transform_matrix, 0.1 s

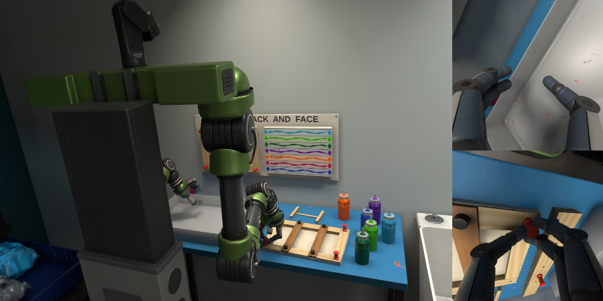R 418 -189 37, 11 28 -95, -27 93 25, 0, tips 0 -9 142, 12 16 147, -12 0 143. L 641 222 87, 72 -26 -64, -68 -44 -59, 46, tips 0 32 145, 12 -31 147, -12 -31 147. Base. Camera -713 -571 805, 87 40 -30, 39 -92 -10
right matrix: -0.957 -0.271 0.105 0.418 -0.232 0.930 0.285 -0.189 -0.175 0.248 -0.953 0.037; gripper: 0.000; thumb: 0.000 -0.009 0.142; index: 0.012 0.016 0.147; middle: -0.012 0.000 0.143
left matrix: 0.127 -0.683 0.719 0.641 -0.861 -0.436 -0.263 0.222 0.493 -0.585 -0.643 0.087; gripper: 0.046; thumb: 0.000 0.032 0.145; index: 0.012 -0.031 0.147; middle: -0.012 -0.031 0.147
base: 0.000 0.000 0.000

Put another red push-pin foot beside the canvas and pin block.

right matrix: -0.956 -0.271 0.107 0.419 -0.232 0.930 0.285 -0.189 -0.177 0.247 -0.953 0.045; gripper: 0.006; thumb: 0.000 -0.013 0.141; index: 0.012 0.020 0.146; middle: -0.012 0.005 0.143
left matrix: 0.127 -0.683 0.719 0.641 -0.860 -0.437 -0.263 0.222 0.494 -0.585 -0.643 0.087; index: 0.012 -0.031 0.146; middle: -0.012 -0.031 0.146
